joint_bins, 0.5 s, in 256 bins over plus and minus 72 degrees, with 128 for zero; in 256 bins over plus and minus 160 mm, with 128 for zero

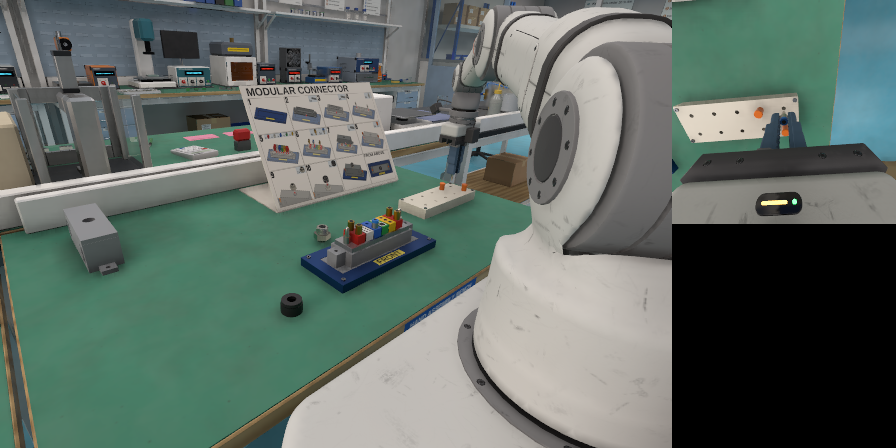R joints 52 75 31 0 74 -52, 535 -599 74, 0 0 -100, 1 -100 0, 11. Torso joints 529. Base. Camera 26 275 346, 67 -61 -42, -66 -75 4

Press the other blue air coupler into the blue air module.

124 98 172 128 114 132 0 128 128 128 128
